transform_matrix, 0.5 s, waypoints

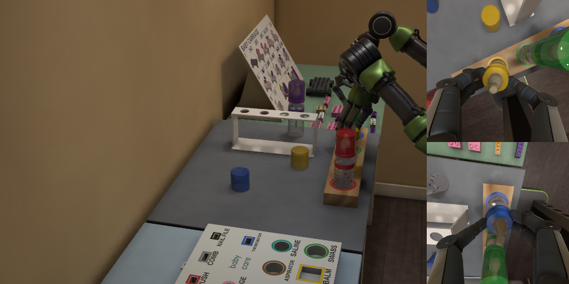R 390 -237 144, -4 3 -100, -98 -19 3, 35, tips 0 -25 143, 12 27 145, -12 27 146. L 378 -41 146, 22 -6 -97, -49 -87 -5, 35, tips 0 23 143, 12 -28 147, -12 -28 146. Base. Camera 285 1402 831, 28 -85 -45, -96 -29 -5
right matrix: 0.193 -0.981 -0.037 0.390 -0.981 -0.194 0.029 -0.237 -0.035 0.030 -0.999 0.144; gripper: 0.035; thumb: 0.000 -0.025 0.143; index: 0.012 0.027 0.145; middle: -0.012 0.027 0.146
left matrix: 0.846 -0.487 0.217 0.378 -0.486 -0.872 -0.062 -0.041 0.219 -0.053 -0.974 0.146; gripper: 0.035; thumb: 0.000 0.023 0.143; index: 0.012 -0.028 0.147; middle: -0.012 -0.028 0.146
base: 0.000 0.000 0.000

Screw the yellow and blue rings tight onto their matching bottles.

right matrix: 0.513 -0.858 -0.029 0.390 -0.858 -0.513 0.025 -0.236 -0.036 0.012 -0.999 0.152; gripper: 0.020; thumb: 0.000 0.007 0.129; index: 0.012 -0.001 0.136; middle: -0.012 -0.001 0.136
left matrix: 0.844 -0.493 0.212 0.379 -0.490 -0.869 -0.073 -0.042 0.220 -0.042 -0.975 0.143; gripper: 0.020; thumb: 0.000 -0.006 0.130; index: 0.012 0.000 0.137; middle: -0.012 0.002 0.136
